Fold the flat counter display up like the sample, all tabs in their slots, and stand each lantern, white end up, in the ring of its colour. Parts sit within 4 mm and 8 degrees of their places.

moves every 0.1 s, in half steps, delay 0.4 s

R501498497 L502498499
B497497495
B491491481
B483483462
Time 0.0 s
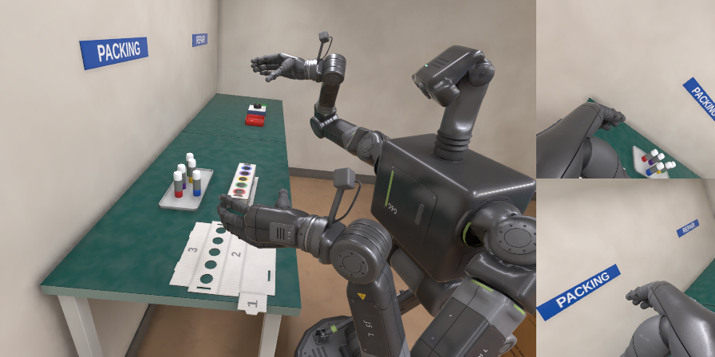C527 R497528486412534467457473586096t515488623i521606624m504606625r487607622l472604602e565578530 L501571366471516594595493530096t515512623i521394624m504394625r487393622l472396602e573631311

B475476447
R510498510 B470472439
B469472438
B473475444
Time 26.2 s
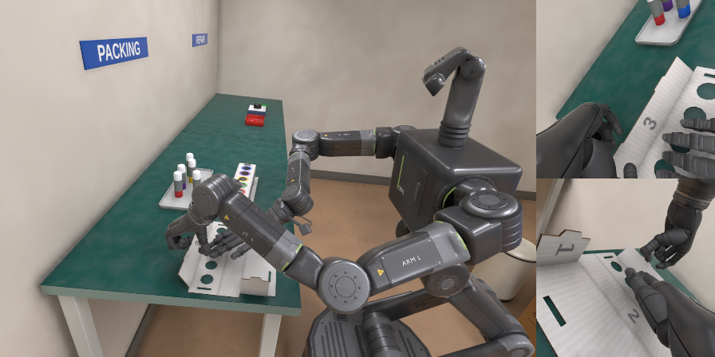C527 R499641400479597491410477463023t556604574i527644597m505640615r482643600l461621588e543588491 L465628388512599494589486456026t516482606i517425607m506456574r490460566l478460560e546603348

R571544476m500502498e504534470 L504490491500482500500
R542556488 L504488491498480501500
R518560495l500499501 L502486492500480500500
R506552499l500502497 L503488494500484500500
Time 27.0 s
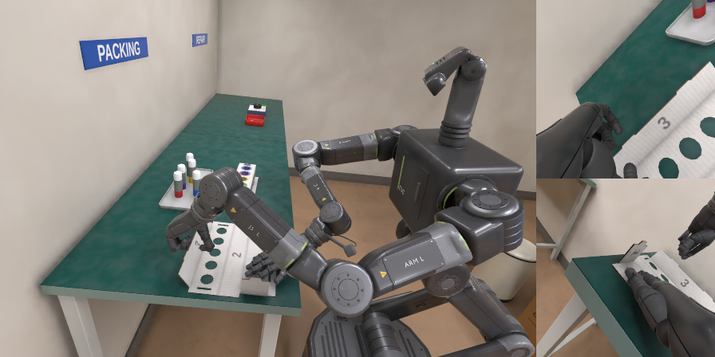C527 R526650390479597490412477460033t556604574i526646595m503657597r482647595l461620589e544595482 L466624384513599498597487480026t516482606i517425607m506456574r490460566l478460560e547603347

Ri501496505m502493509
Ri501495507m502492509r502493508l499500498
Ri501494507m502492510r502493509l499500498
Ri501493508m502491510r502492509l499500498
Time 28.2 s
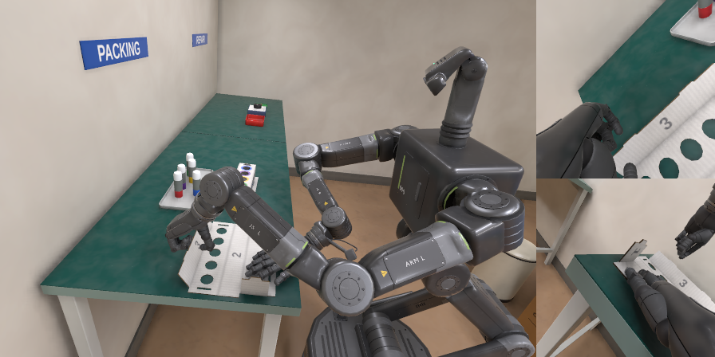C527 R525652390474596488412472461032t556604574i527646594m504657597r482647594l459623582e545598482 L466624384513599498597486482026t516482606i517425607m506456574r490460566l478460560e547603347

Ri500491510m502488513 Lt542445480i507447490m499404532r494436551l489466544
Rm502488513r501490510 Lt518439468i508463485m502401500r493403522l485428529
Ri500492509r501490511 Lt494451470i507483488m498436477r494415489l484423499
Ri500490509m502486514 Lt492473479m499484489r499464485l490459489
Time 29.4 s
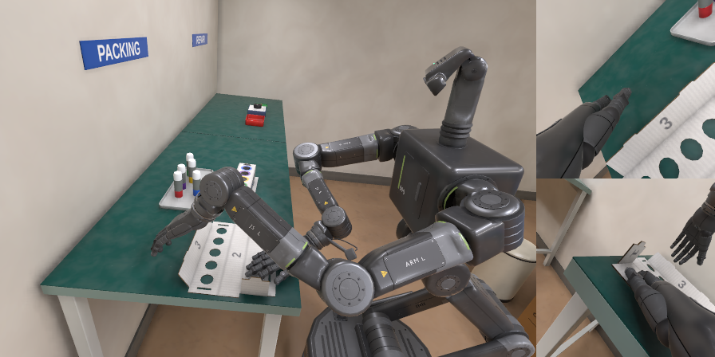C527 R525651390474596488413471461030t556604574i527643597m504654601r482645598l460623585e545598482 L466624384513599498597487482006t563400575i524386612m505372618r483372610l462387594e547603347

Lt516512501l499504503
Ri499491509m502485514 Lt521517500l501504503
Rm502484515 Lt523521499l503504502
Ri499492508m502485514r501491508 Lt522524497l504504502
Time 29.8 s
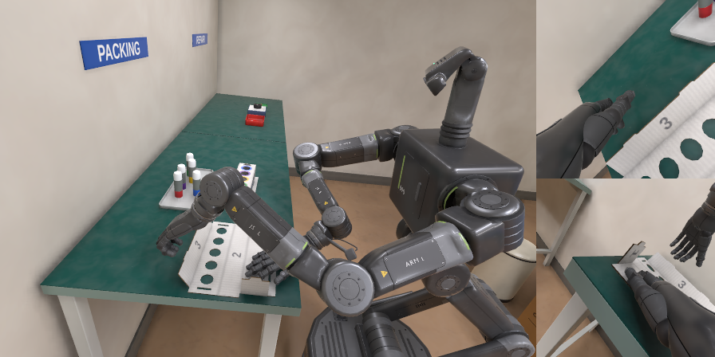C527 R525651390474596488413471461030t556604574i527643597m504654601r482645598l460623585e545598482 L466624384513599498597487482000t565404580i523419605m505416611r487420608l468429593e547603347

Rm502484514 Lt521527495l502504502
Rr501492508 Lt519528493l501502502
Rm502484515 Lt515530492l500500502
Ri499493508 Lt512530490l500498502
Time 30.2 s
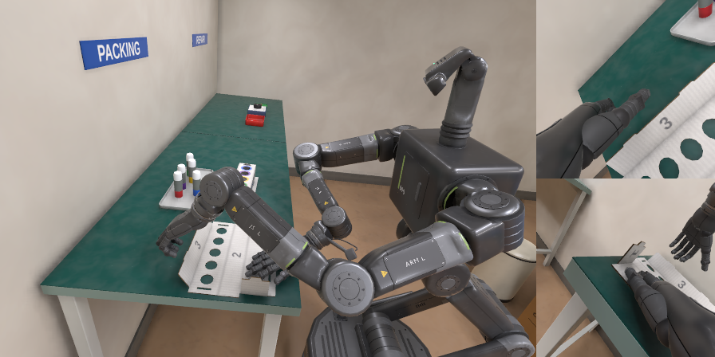C527 R525651390473596488413471461030t556604574i527643598m504654601r482644598l460623585e545598482 L466624384513599498597487482000t587423580i523419605m505416611r487421606l470434596e547603347

Lt509531489l500498502
Rr502492508 Lt506532487l500498502
Rm503483516 Lt503531486l500498502
Ri500492508 Lt500526487l500497502
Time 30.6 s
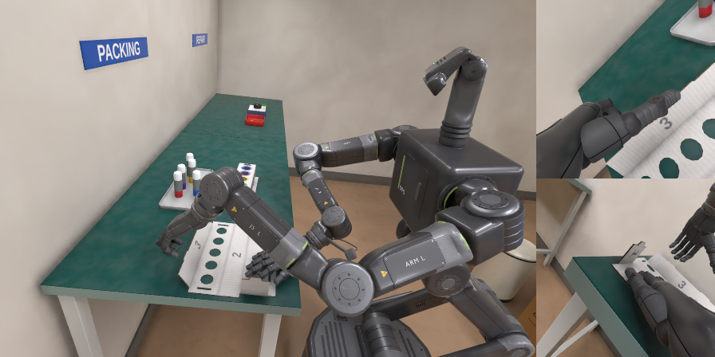C527 R525651390474596488413471461030t556604574i527643597m504654601r482644598l460623585e545598482 L466624384513599498597487482025t611458572i523419605m505416611r487421606l471436599e547603347

Ll500497502
Rm503482516 Lt499508495l500497502
Ri500494506 L500508500499498498500t499505497l499497502
L501534502499494498500l499497502
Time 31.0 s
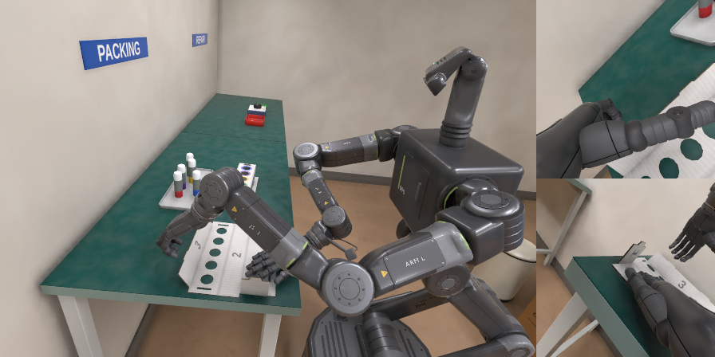C527 R525651390474596488413471461030t556604574i527643597m504654601r482645598l460623585e545598482 L466624384513599498597487482064t618497556i523419605m505416611r487421606l471433601e547603347

L508558502498490497500l499497501
Ri499493506m502482516 L520568503l500496501
Rr501493507 L531558499499494498500l500496501
Ri499494506m502482517 L539540496
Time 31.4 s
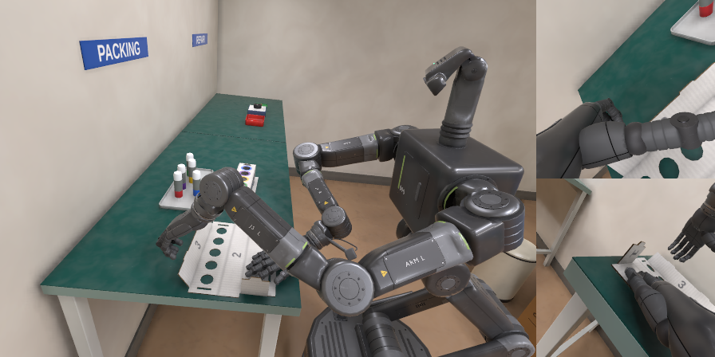C527 R525651390474596488413471461030t556604574i527643597m505654601r483644598l460623585e545598482 L466625384514599498597486483075t617507550i523419605m505416611r487421606l471428604e547603347

L537512497l500497501
L530480500l500497501
Ri499493507m502481517 L525456500e499488482
L528436501l500497501
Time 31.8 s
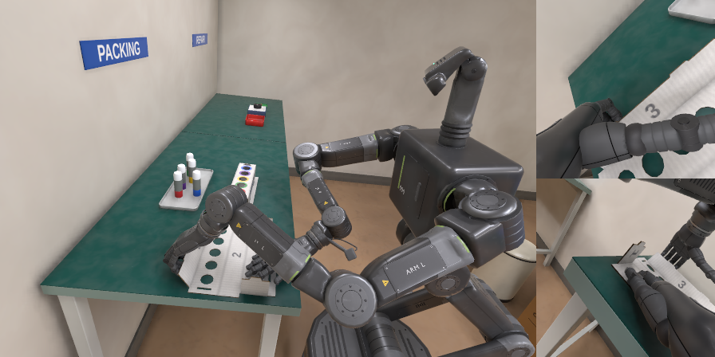C527 R525651390474596488413471461030t556604574i527643597m505654601r483644598l460623585e545598482 L469636384516599498598484487076t617508550i523419605m505416611r487421606l471424605e550610346

L536426498l499497501
Ri499493507m502481517 L547420499l499496500
L556424498l499496500
Rm502480517 L561436498l500496500
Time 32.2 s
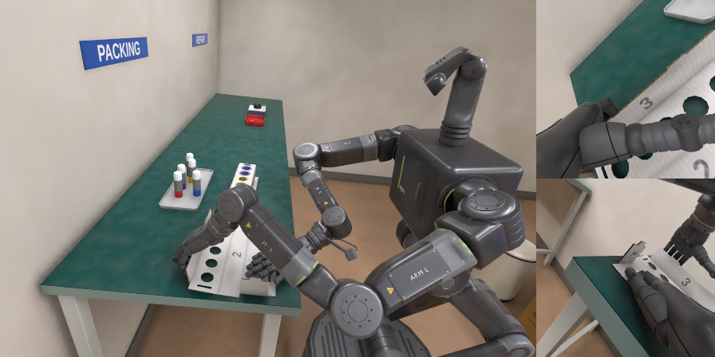C527 R525651390474596488413471461030t556604574i527643597m504654601r482645597l460623585e545598482 L475635384515599498598485488077t617508550i523417605m505416611r486420606l471420607e553612343

Ri499493508r501494507 L546458497l500497500
L509488500l500497500
Ri499494507 L471516502m500504499l500497500
Rr501494506 L447538504i500501500l500497500
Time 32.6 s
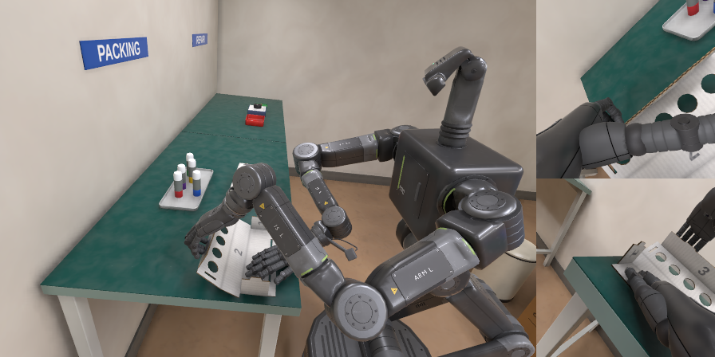C527 R525651390473596488413471461030t556604574i527643597m504654601r482644598l460623585e545598482 L484619384515599498598485488078t617508550i523417605m504414611r486420606l470415607e552609339

Ri499494506r501495506 L443552504l499497500
Ri499495506m502480518 L449562503i500502500m501500500l499496499
Rr502493506 L460566502m500499501l499496499
Ri500493507r502490509 L471564502l500496499
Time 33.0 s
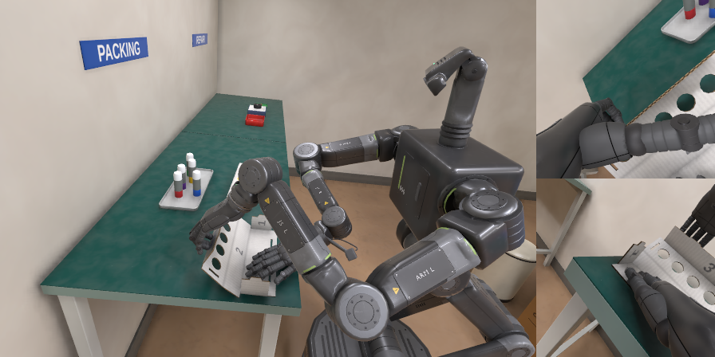C527 R525651390474596488413471461030t556604574i527643597m504654601r482645598l460623585e545598482 L484617384516599498598484488077t617508550i524418605m504416611r487421606l470410607e552608339

Ri500494506m503479518r502492508 L482552501l500497499
Ri499491508m503479518r501494505 L492528502l500497499
Ri500494505r501495505 L498508501l499497499
hold
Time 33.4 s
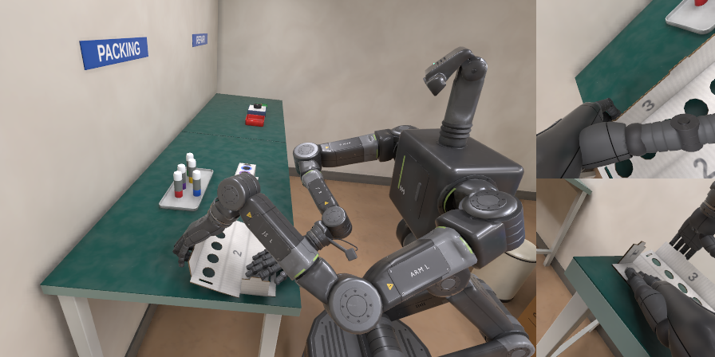C527 R525651390473596488413471461030t556604574i526643597m504654601r482645598l460623585e545598482 L475629384516599498598484488076t617508550i523419605m505416611r487421606l469406606e551609343

Ri500495505r501494506 Ll499497499
Ri499494506 L502498499l500497498
L520496498l500497498
Rr501495506 L540494498l500498499
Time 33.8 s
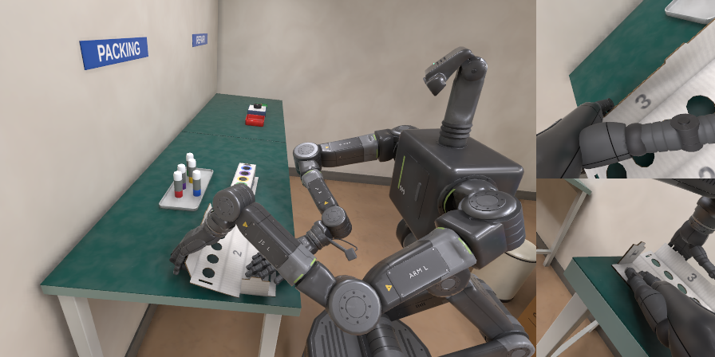C527 R525651390473596488413471461029t556604574i527643597m504654602r482644598l460623585e545598482 L473635384516599498598484488076t617508550i523420605m504416611r487421606l468401605e552611344

L549478498l499496498
Rm502479519r501494506 L545456498l499495497
Rr501495506 L540446498l499495497
L542444497
Rm503479518 L546450497l500497498
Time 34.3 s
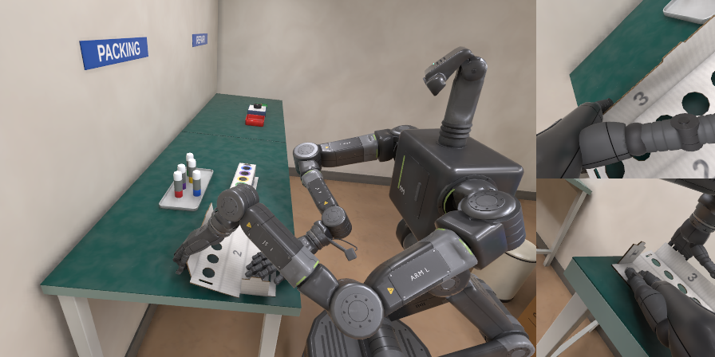C527 R525651390474596488413471461029t556604574i527643597m504654601r482644598l460623585e545598482 L476634384515599498598484488076t617508550i523419605m504416611r487421606l468399604e553613342

Rr501496505 L552456499l501501501
L554464498l501503502e507496480
Ri499494507m502478518r501495506 L557470496499502498500l500503502e509490470
Rr501495505 L557476496500504500500e512484459
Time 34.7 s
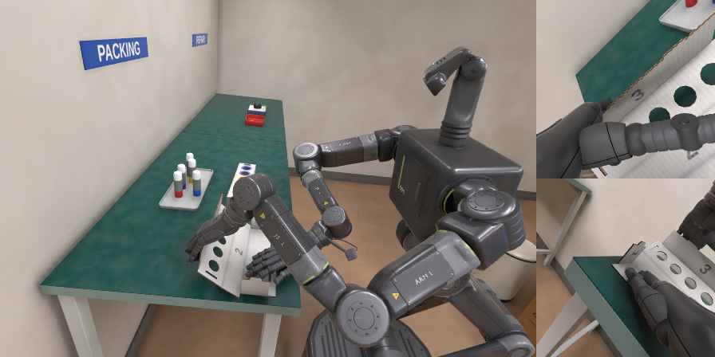C527 R525651390473596488413471461030t556604574i527643597m504654601r482645598l460623585e545598482 L484625384515599498598485488077t617508550i524416605m504416611r486419606l467394601e554612339

Ri500495506r501494505 L557480496500506500500t499501502l500501501e514482456
Rm502478519r501495504 L557486496500508500500e517482452
Ri500496505r501496503 L558492493501512502500e522482449
Rr501496503 L558498493502514503500e528484443
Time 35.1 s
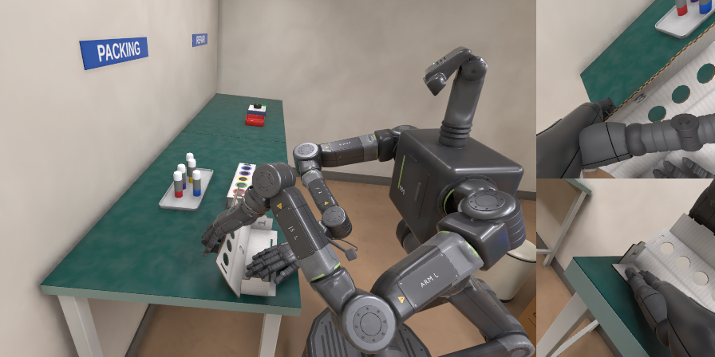C527 R525651390473596488413471461030t556604574i527643597m504654601r483645598l460623585e545598482 L494618383515599498598485488077t617508550i524417605m504416611r486420606l468396602e555611335

Ri500496504r501496503 L558504493502514503500e532484443
Rr501497502 L552512491503516505500e538484445
Rr501498500 L546520493503518505500e544494448
R507522505505498488500r500499499 L539528492502520508500
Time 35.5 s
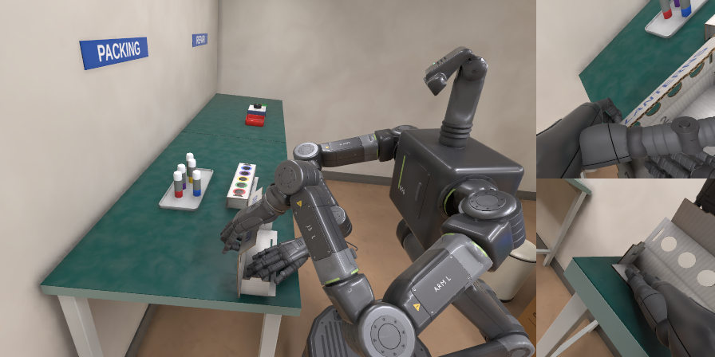C527 R525651390473596488413471461029t556604574i527643598m504653602r483644599l460623585e545598482 L505615382514599497597486482077t616509552i524418605m504416611r487421606l468397603e559607326

R505512504501498497500i500497502r500500498 L533532493502522508500m500503500
R506504506498496508500r500500498e499502507 L522524495503516505500
R506498506494496515500m502481515r500501499 L512514498i500502500m500503500
R504498507495496512500i499500498m502482514r500501500 L504506500
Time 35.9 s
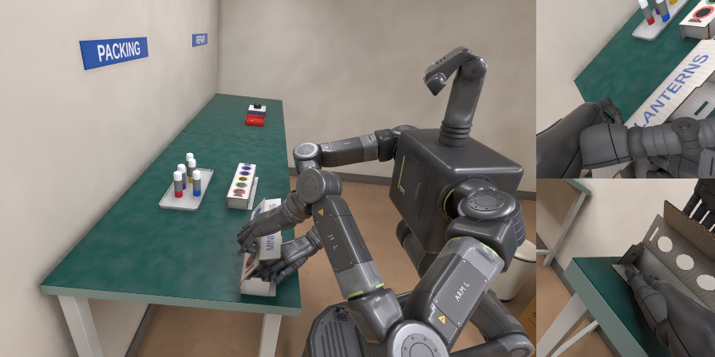C527 R525651390473596488413470461029t556604574i527642599m504653602r483644599l460623585e545598482 L514617381509600497596490472080t616509552i524414606m504414612r487421606l468397603e566605315

Ri500504495m501485511 Li500499501
Ri500505494m501489507 Lm500503500
Rm500492505
Rm500495504 Li500499500
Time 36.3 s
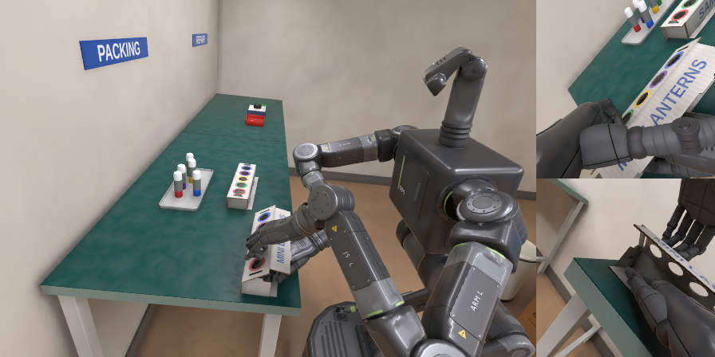C527 R525650390465592484417461461022t556604574i527637604m505645611r483644597l460623585e545599484 L518621380504600499593495462078t616509552i524418605m504414611r487421606l468397603e572607310

Ri501504495m499496503 Lm500504500
Rm499497502
Rm499499501 Li500502500m500501501
Rm499500500
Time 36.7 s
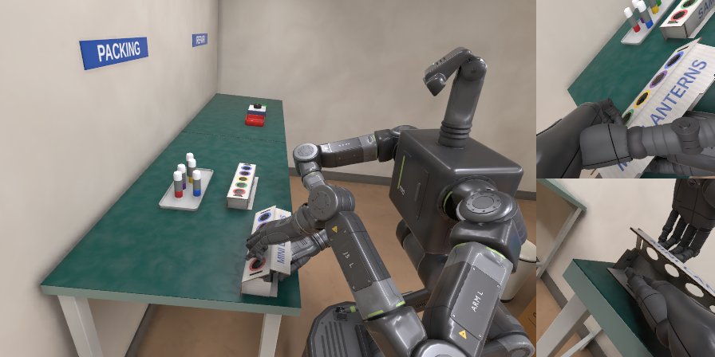C527 R525650390462591482418458460021t556604574i526639602m506641614r483645597l460623585e546600484 L518621380504600499593495462078t616509552i524418605m504415611r487421606l468397603e572606310

Rm499500500
Ri500503496m499502498
Rm499503498
R501500502500500500500m499504497
R501498502m499506493
Rm500505494
R508496502m500504495
R533492509502504495500
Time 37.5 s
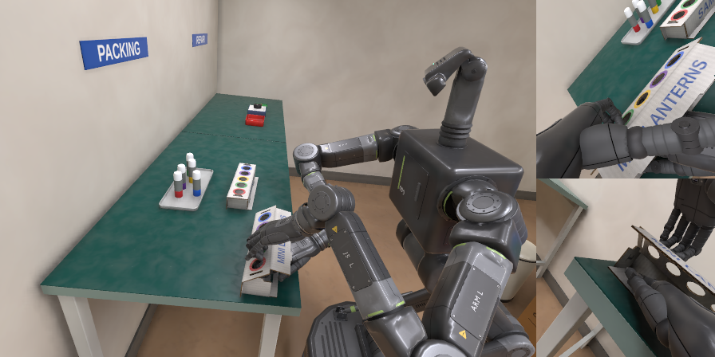C527 R525650390463591482418459460024t556604574i527640601m505645610r483645597l460623585e546600485 L518621380504600499593495462078t616509552i523418605m504415611r487421606l468397603e572606310

R563488518504508491500m500501499e502504492 Lm500501501
R589482524506512483500e501506486
R602476528510514476500e502508478
R598468528512514468500e501508477
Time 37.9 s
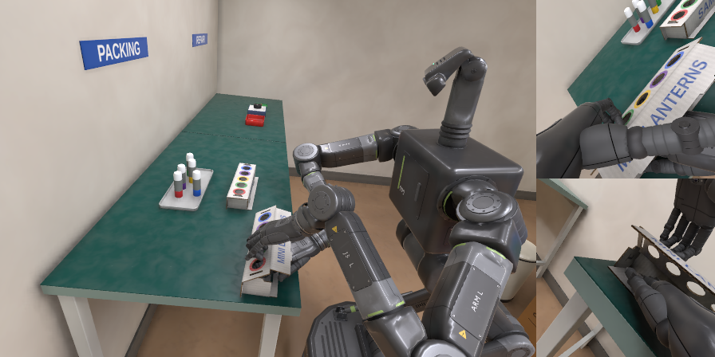C527 R525650390463591482418459460027t556604574i526641601m504652603r483645597l460623585e546600485 L518621380504600499593495462078t616509552i524418605m504415611r487421606l468397603e572606310

R584460527513514465500e500504475
R570460523513514465500e500504475
R563462522511512466500e501502477 L503506501500504500500m500502501
R550460525510512469500e496486484 L510518494502514503500
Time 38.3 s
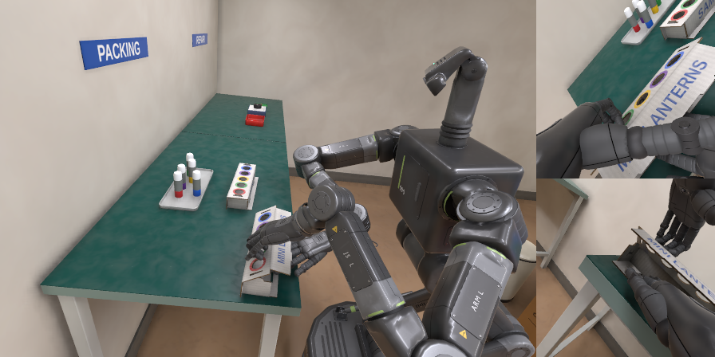C527 R540647395472595488412469465028t556604574i526641601m504653602r483645597l460623585e546601483 L518621380504600499593495462078t616509552i524418605m504415611r487421606l468397603e572606310

R537456530508514473500e490468494 L517530490504524507500
R529454532506516474500e487456501 L517534490501522506500m500501501
R526458531505514476500e487458505 L513530495500516504500
R516472521505508484500e490474503 L508522498500508500500
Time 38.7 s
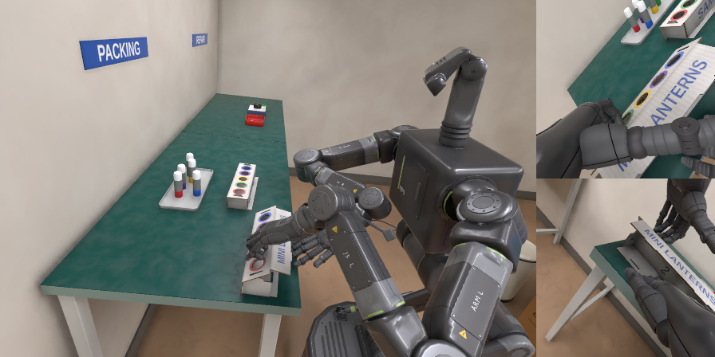C527 R555640400493600497404493472028t556604574i526641601m504653602r483645597l460623585e546602478 L518621380504600499592496462077t616509552i523418605m504415611r487421606l468397603e573606310

R508488510e496488500
hold
R503498501
Ri501504495
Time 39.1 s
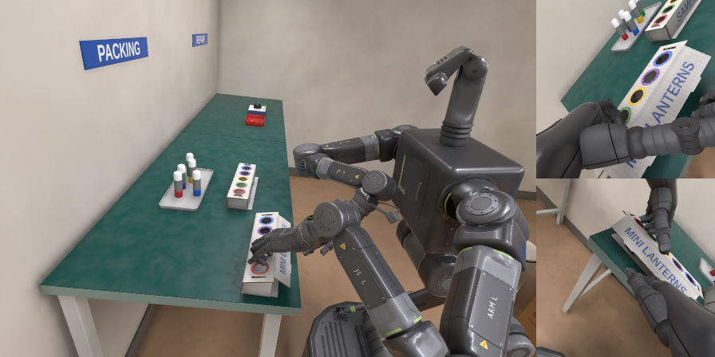C527 R562632405511599501402511481028t556604574i526641601m504653602r483645597l460623585e544595478 L520626378499600500586501450078t616509552i523419605m504413611r487421606l468397603e580607304

Rt504497502i500502498
Rt520479513i498492508m500493507r500497503l500499500
Rt520450531i496481516m500479516r502488512l502496504
Rt496423545i495471521m500462521r503477518l505494507
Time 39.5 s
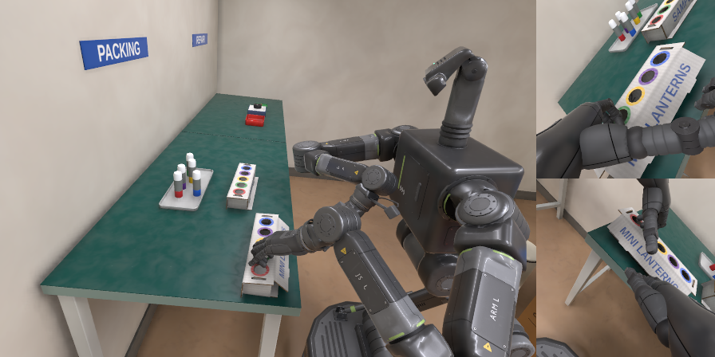C527 R563631407514599503403514482028t556604574i526641601m504653602r483645597l460623585e544593478 L521627378499600501586501448078t616509552i523419605m504414611r487421606l468397603e581607304

Rt452410537m500469514r504474518l509488512
Rt443431519i498485508m500479507l509487512
Rt462462503i500491504m500488502r502484507l505492507
Rt486484497i500494502r501490503
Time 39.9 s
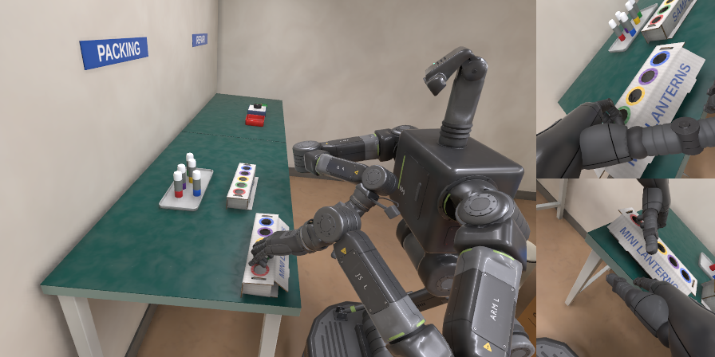C527 R563631407514599503403514482047t576572596i524628612m504638614r484637605l461621588e544593478 L521627378499600501586501448078t616509552i523419605m504414611r487421606l468397603e581607304

Rt492494498i500497501l502496503
R494484506498502505500e495476503
R484464513498504513500e487436510 L500502500
R472438524497506523500e482390517
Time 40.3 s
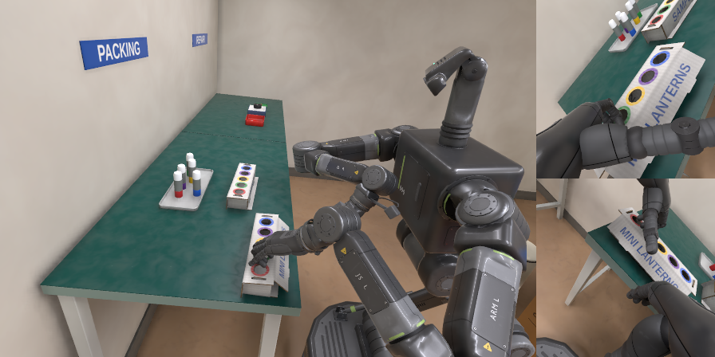C527 R563631407514599503403514482096t523494625i521609623m504610625r487613620l470608599e544593478 L521627378499600501586501448078t616509552i523419605m504414611r487421606l468397603e581607304

R463420532496508530500e487358526 L501500502
R445424533497510527500e499354539
R424440528497508524500e512370550
R405466523498506517500e516418557 L500500500
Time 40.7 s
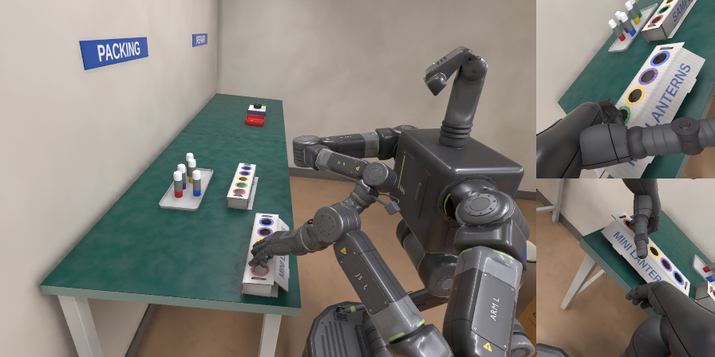C527 R561627408509600501402509484096t515488623i521606624m504606625r488607621l472604602e543589479 L521627378499600501586501448078t616509552i523419605m504414611r487421606l468397603e581607304

R395486517498504513500
R390500513499504510500
R389504511500504509500
R398512511499502507500
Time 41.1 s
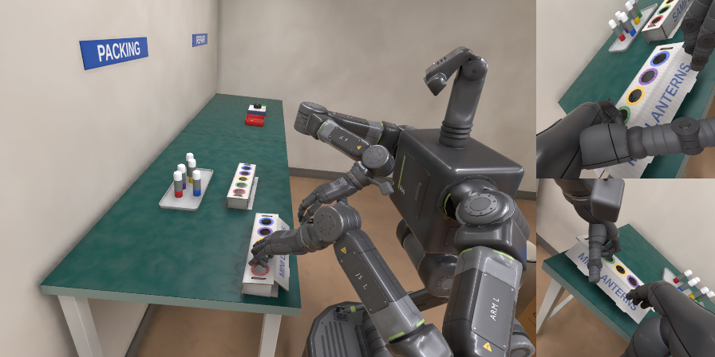C527 R550615413493600499401493489096t515488623i521606624m504606625r488607621l472604602e542562486 L521626378499600501586501448077t616509552i523419605m504414611r487421606l468397603e581607304

R412524510498502505500
R438540507499502503500
R465552503499502498500
R486552503500500496500
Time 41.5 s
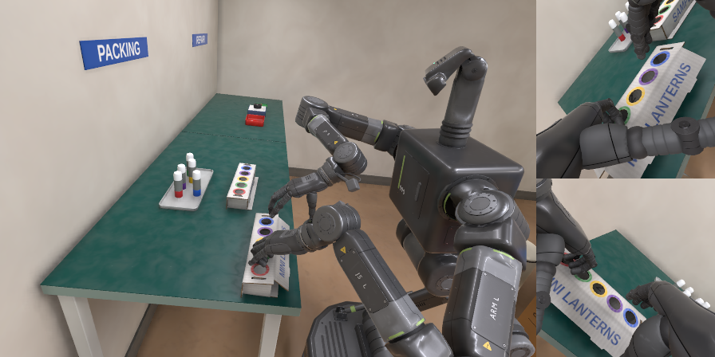C527 R526614415485599499401485492096t515488623i521606624m504606625r488607621l472604602e544559495 L521626378500600501586501448077t616509552i523419605m504415611r487421606l468397603e581607304

R494546501499500494500
R497528502500500496500 L501502502
R498512501
R501502502
